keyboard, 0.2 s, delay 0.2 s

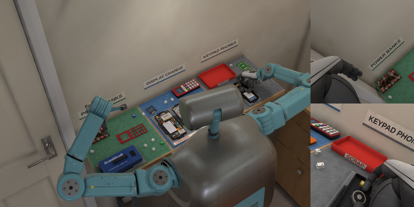R 393 1541 1473, -26 96 -13, -54 -4 84, 14, tips 17 26 106, 17 67 108, 6 44 67. L -272 1228 1014, 0 100 0, 53 0 -85, 96, tips 15 12 123, 21 -106 124, 4 -106 125. Base. Camera 1551, -3 74 67, 100 4 0

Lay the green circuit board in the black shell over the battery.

R> d3 r7 w5 e3 x3 thumb 0 3 0 index 0 -3 -1 middle 0 0 7
